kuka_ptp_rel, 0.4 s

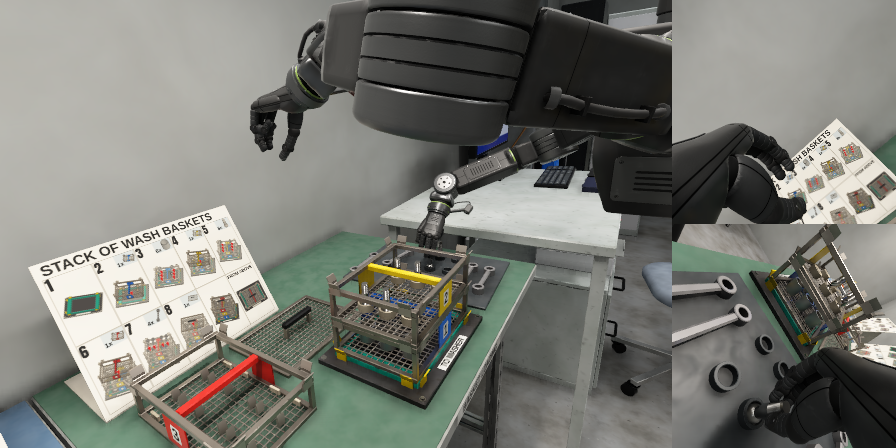R joints 52 50 -77 75 111 -53 -98, 509 -230 57, 21 4 -98, -17 99 0, 7, tips 13 28 105, 20 49 106, 5 46 106, -8 34 55, -18 33 50. L joints 111 71 -99 120 53 -60 60, 560 279 432, 37 0 -93, -93 0 -37, 26, tips 12 -20 105, 20 -59 105, 5 -58 105, -9 -34 56, -18 -33 50. Torso joints 860. Base. Camera 97 729 502, 58 -75 -31, -80 -59 -8

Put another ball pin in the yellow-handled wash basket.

R: PTP_REL {A1 1.66, A2 1.94, A3 0.01, A4 3.52, A5 -0.57, A6 -0.79, A7 2.88}
R: GRIP(0.0)
R: SET_thumb({thumb_x 0.5, thumb_y 2.4, thumb_z -1.0})
R: SET_ring({ring_x 0.0, ring_y -0.1, ring_z -2.9})
R: SET_little({little_x 1.1, little_y -0.3, little_z -2.9})
L: PTP_REL {A1 0.03, A2 0.07, A3 0.02, A4 0.08, A5 0.01, A6 -0.03, A7 0.00}
